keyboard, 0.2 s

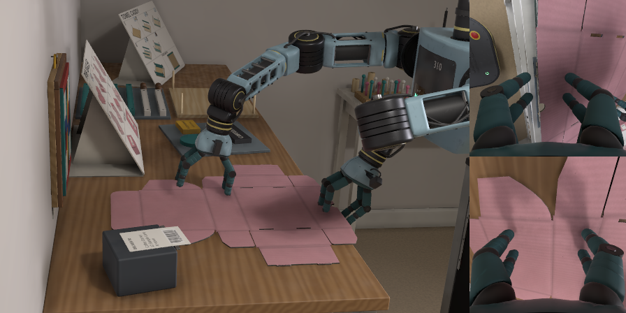R -40 628 1546, -20 98 -3, 96 21 17, 100, tips 19 -58 131, 19 58 131, -19 58 131, -19 -58 131. L 273 650 1479, -46 88 -8, -87 -47 -15, 50, tips 19 33 131, 19 -33 131, -19 -33 131, -19 33 131. Base. Camera 661, 2 34 94, 100 -6 0

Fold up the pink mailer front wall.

R> f4 L> a9 r1 s1 x1
